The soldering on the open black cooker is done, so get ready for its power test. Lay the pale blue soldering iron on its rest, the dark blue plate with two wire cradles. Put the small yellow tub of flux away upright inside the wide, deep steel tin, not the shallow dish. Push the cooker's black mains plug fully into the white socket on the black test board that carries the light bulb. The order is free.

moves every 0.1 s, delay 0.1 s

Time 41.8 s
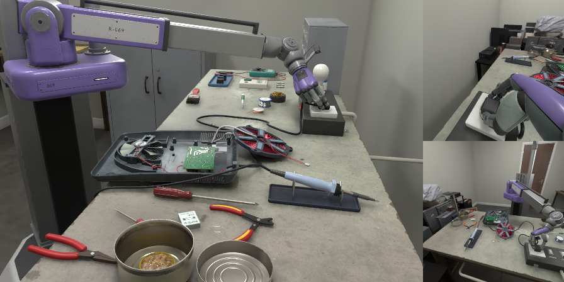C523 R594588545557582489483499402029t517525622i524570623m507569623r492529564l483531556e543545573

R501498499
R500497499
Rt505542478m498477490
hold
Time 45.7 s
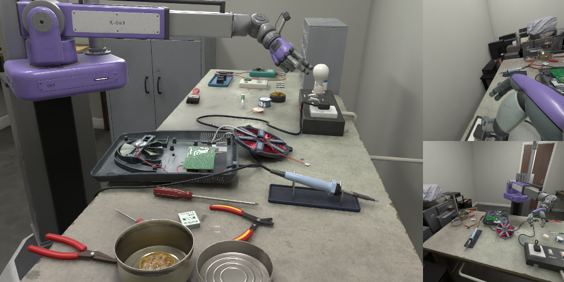C523 R577558545578561486482500402044t515518622i524577623m506578623r491531578l482532570e516528573

done
